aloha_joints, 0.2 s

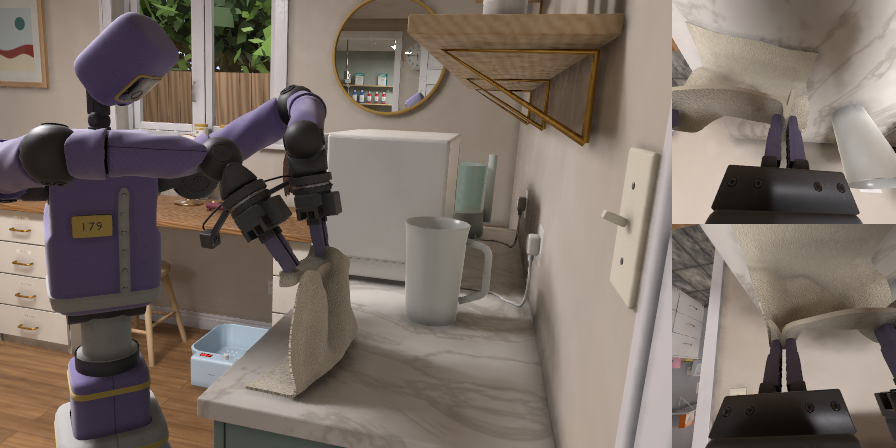R joints 108 -13 -95 65 -98 57 -139, 418 206 1059, 44 43 -79, -69 72 0, 5. L joints -13 125 15 112 108 -69 73, 341 300 1053, 16 13 -98, -65 76 0, 5. Torso joints 369. Camera 1111 -112 1280, -85 48 -21, 49 87 4
[-0.219, 2.180, 0.267, 1.962, 1.880, -1.213, 1.267, 0.08, 1.893, -0.225, -1.661, 1.142, -1.714, 1.002, -2.426, 0.07, 0.369]

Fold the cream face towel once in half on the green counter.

[-0.326, 2.175, 0.264, 1.904, 1.831, -1.135, 1.245, 0.10, 1.814, -0.264, -1.712, 1.069, -1.789, 0.893, -2.429, 0.09, 0.369]
